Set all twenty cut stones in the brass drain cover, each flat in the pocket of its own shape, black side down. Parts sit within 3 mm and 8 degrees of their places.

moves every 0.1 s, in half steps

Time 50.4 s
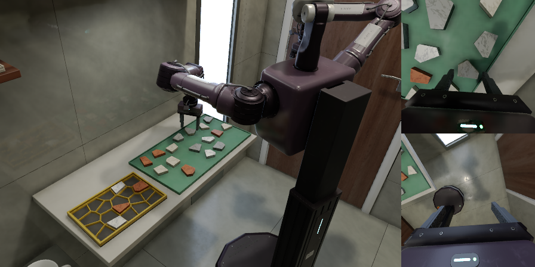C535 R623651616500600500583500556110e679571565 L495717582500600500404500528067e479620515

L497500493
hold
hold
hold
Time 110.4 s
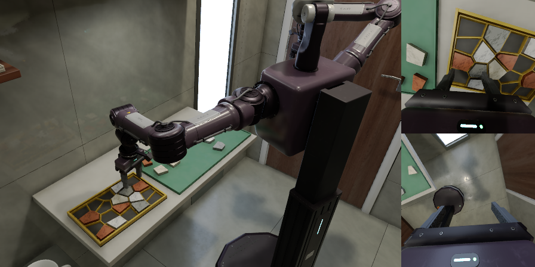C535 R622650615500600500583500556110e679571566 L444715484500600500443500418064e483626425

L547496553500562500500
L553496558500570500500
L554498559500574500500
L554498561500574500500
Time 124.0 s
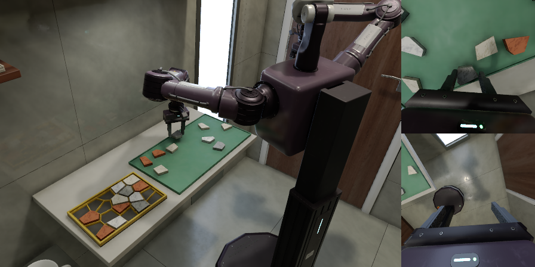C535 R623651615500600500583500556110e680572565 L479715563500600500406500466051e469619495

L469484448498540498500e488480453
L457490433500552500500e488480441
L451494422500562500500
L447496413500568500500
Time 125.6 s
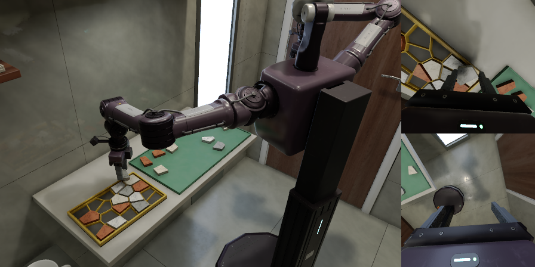C535 R622650615500600500583500556110e680571566 L430713489501600500516500599051e475624436

L443500410500572500500
L447504413500570502500
L449506420500566502500
L457508431498558502500
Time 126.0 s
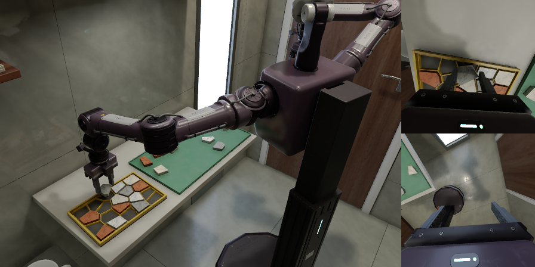C535 R622650615500600500583500556110e679571566 L418715470501600500562500579051e477625433

L464508443500548502500
L473506457500536500500
L483504469500526500500
L491502482500516502500
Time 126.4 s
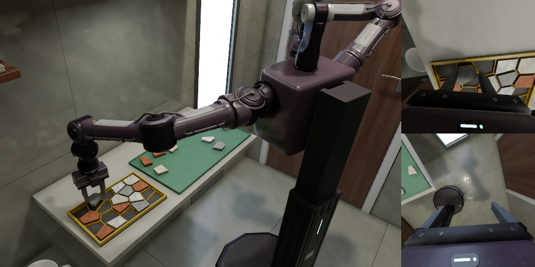C535 R622651615500600500583500556110e679571566 L412717462501600500579500561051e476625435

L497500491500508502500
hold
hold
hold
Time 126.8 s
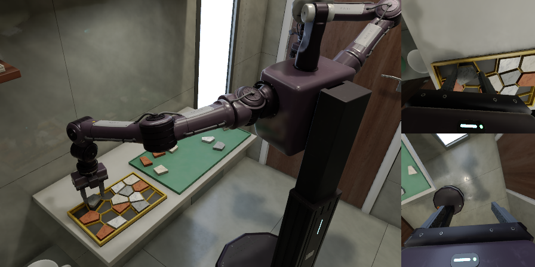C535 R622650615500600500583500556110e679571566 L411717461500600500581500559051e476625434

hold
hold
L506496503
hold
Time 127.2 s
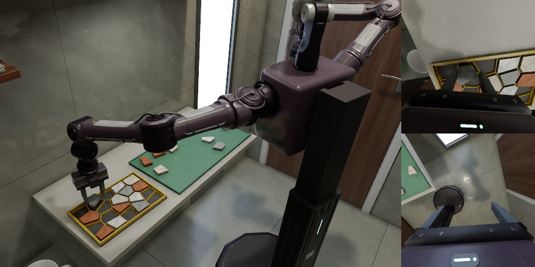C535 R622650615500600500583500556110e679571566 L412717462500600500581500559051e476625434

hold
hold
L502510498
L502520498500502500500
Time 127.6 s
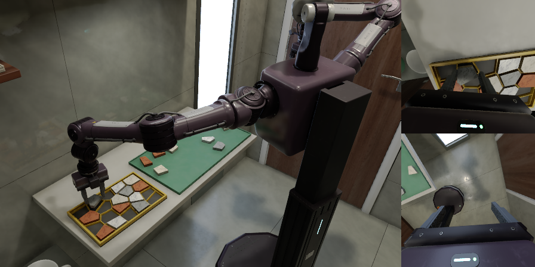C535 R622650615500600500583500556110e679571566 L412719461500600500581500559051e476625435

L504520501
L502516500
L502510500
L504504499500500500510
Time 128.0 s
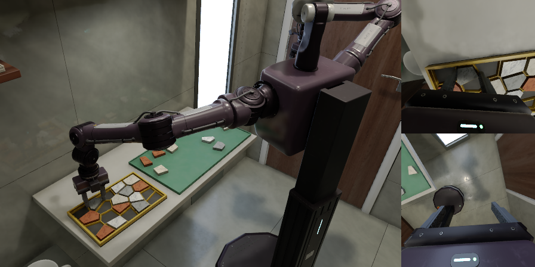C535 R622650615500600500583500556110e679571566 L412722462500600500581500558051e475625436

L504498501500500500509
hold
L502498498
hold
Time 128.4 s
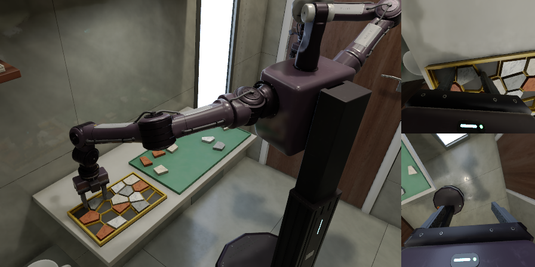C535 R622651615500600500583500556110e679571566 L412722461500600499581500558060e475625436

hold
hold
hold
L502484500
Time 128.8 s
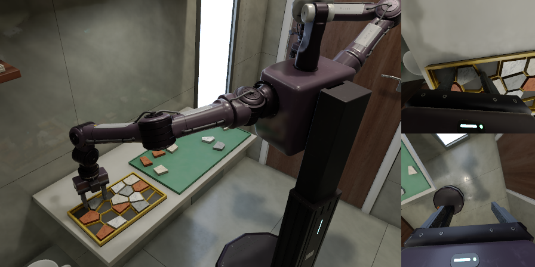C535 R622651615500600500583500556110e679571566 L412722461500600499581500558060e475625436

L504472503
L510468510500498500500
L518472522500496500500
L529480540500494500500
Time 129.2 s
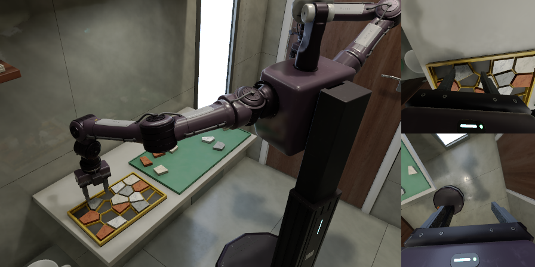C535 R622650615500600500583500556110e679571566 L414716465500600500580500560060e477625434

L539486556500492500500
L550490572500488500500
L560492586500486500500
L566494595500486500500
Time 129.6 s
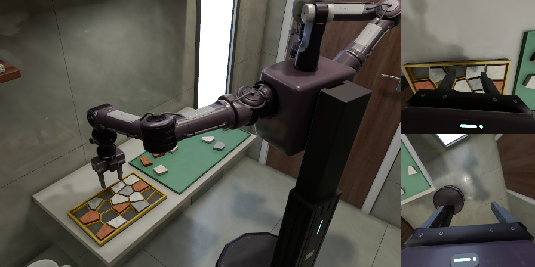C535 R622650615500600500583500556110e679571566 L425714482500600499574500567060e477625434

L568498598502486500500
L569498600502486500500
L569498600500486500500
L569498600500484500500
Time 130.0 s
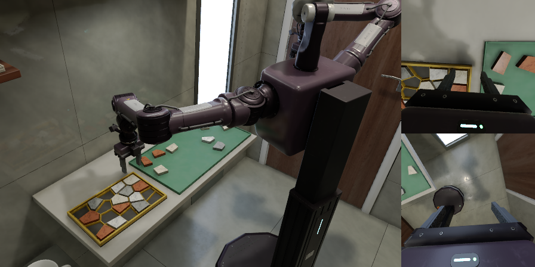C535 R622650615500600500583500556110e679571566 L440714504500600499567501575060e473623441

L568500598500484498500
L566502595502486498500
L561504590502488500500
L553506577500488500500e483490572
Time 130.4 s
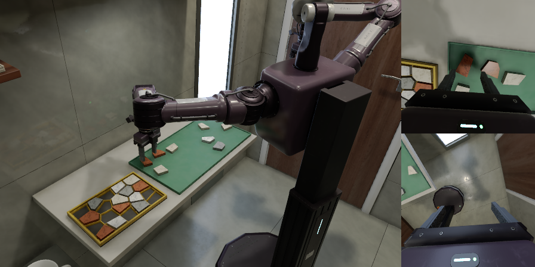C535 R622651615500600500583500556110e680571566 L454715525500600500558500581060e468621455

L545506565500490500500e487490563
L534506549500492500500e491496549
L525506533e495500538
L513502517502498500500
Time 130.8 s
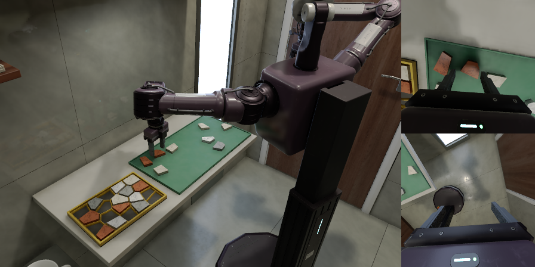C535 R622651615500600500583500556110e680571566 L460717534500600499554501584060e466620466

L507500507502498500500
hold
hold
hold
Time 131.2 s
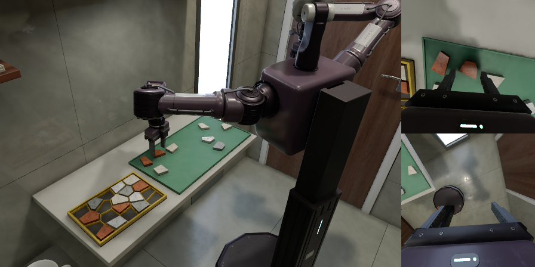C535 R622651615500600500583500556110e680571566 L461717535500600500554500584060e466620467

hold
hold
L498498498
hold
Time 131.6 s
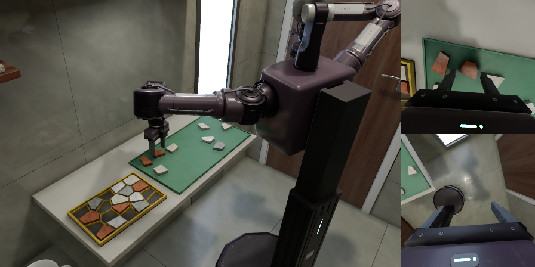C535 R622651615500600500583500556110e680571566 L461717535500600500554500584060e466620467

hold
L502500498
hold
hold
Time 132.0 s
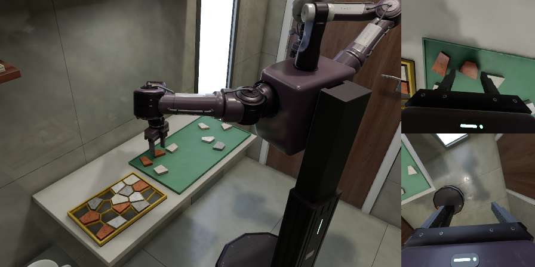C535 R622651615500600500583500556110e680571566 L461717535500600500554500584060e466620467

L500510498
L500520498
L502518498
L502510498
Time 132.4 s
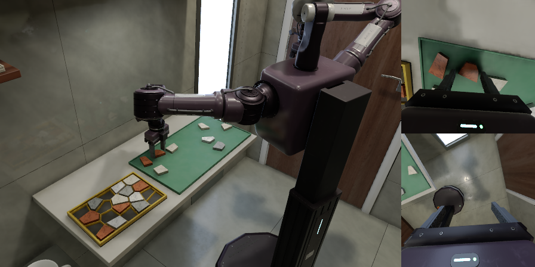C535 R622651615500600500583500556110e680571566 L461721535500600500554500584060e466621468

hold
hold
L500500498500500500481
hold
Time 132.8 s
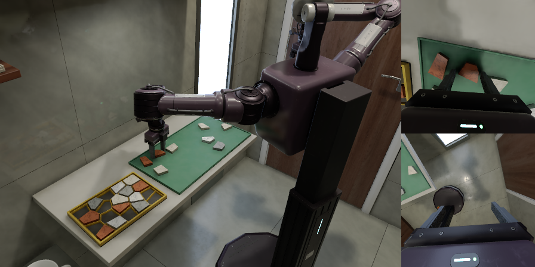C535 R622651615500600500583500556110e680571566 L461721535500600500554500584060e466621468

hold
hold
L502498498
hold
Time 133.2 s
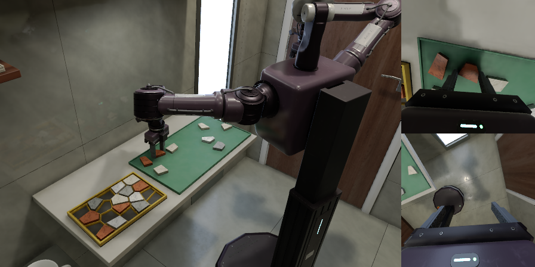C535 R622651615500600500583500556110e680571566 L461721535500600500554500584049e466621468

hold
hold
L502484500
L500472498
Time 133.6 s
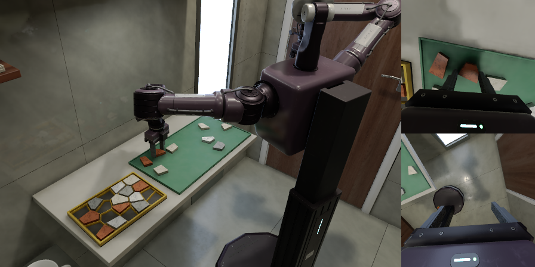C535 R622651615500600500583500556110e680571566 L461719535500600500554500584049e466621468

L497468493500492500500
L494470487500482500500
L490476478500470500500
L483484472500458500500
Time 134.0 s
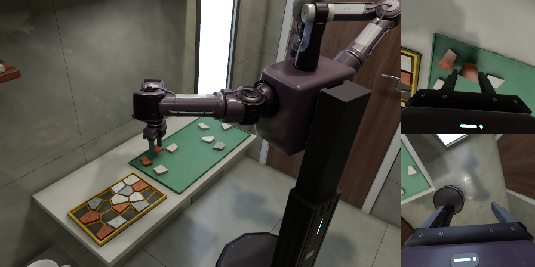C535 R622651615500600500583500556110e680571566 L459714532500600500538500592049e466620464

L476490463500444500500
L473494457500434500500
L472496452500430500500
L470496452500426500500
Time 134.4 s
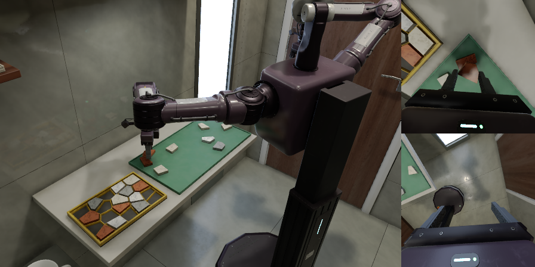C535 R622651615500600500583500556110e680571566 L453713524500600500496500600049e468621455

L470498450500424500500
L470500450500424502500e512500468
L468500450498426502500
L468498452500424500500
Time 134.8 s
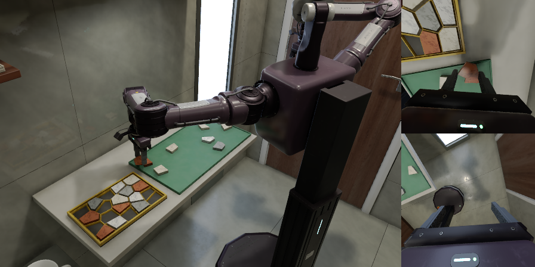C535 R622650615500600500583500556110e680571566 L445713512500600500436500576049e470622447

L470498450500424500500
L470498450500424500500
L470498450500424500500
L470498452500424500500
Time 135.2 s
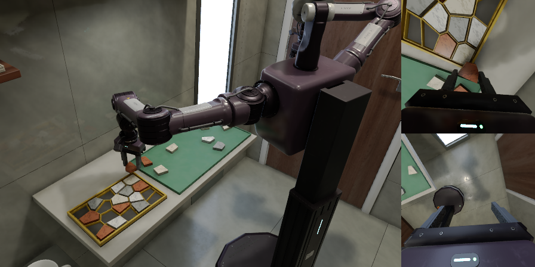C535 R622651615500600500583500556110e680571566 L438713501500600500404500528049e473623441

L470498452500424502500
L470498450500424502500
L470496452500424500500
L470498452500424500500
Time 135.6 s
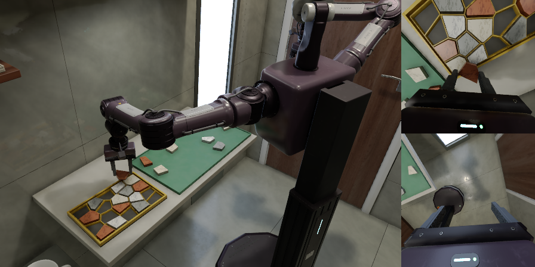C535 R622650615500600500583500556110e680571566 L431713490500600500405500470049e475624436

L470500450500424500500
L468500450500426500500
L470502454500428500500
L473506457500432502500
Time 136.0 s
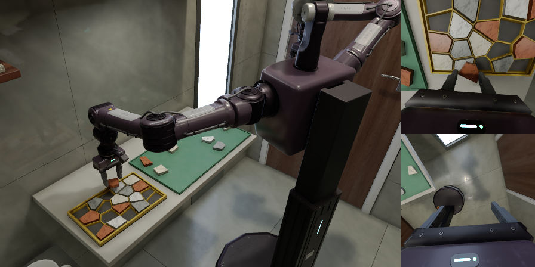C535 R622650615500600500583500556110e680571566 L423714480500600500435500424049e477624434

L478508462500440502500
L483508469500450500500
L488506476500462500500
L491506484500474500500
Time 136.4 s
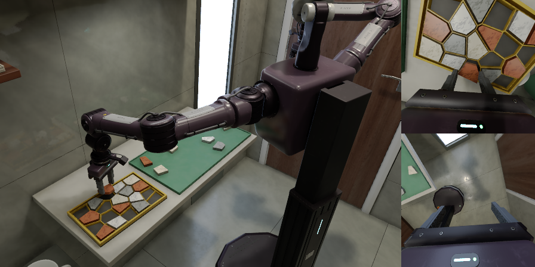C535 R622650615500600500583500556110e680571566 L419716474500600500465500406049e477624434

L496504489500486500500
L499500494500494500500
hold
hold
